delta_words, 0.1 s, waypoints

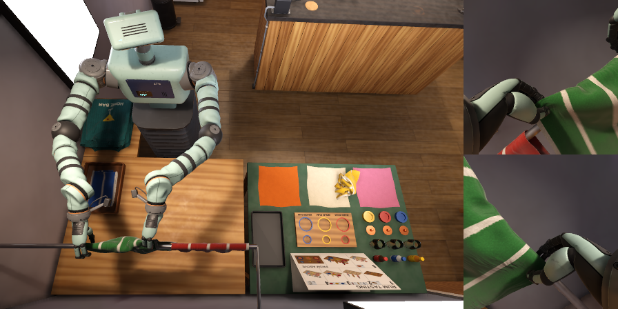R -435 916 21, 0 91 -41, -1 -41 -91, 31, tips 13 18 104, 18 61 105, 3 61 105. L -231 885 36, -13 88 -46, 0 47 88, 0, tips 14 -36 102, 18 -47 104, 4 -46 104. Base. Camera 1495, 4 93 37, 100 -4 0

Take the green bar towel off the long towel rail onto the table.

R up 1 near 1 tipaway 1 open 1t500500500i500500500m500500501 L away 1 tipaway 0t500492496i499505497m500504498 B500500500
